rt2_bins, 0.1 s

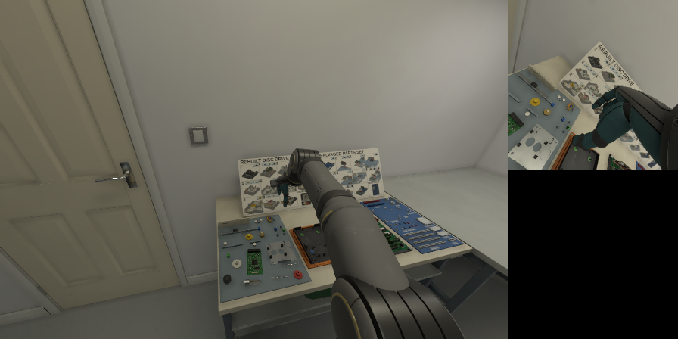R 495 -47 263, 0 0 -100, 100 -3 0, 38, tips 13 5 104, 13 74 105, 5 37 62. Base. Camera 29 142 629, 87 -16 -46, -18 -98 0

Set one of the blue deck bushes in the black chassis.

0 136 133 110 128 128 123 149 128 127 128 128 129 128 128 128 128 128 128 128
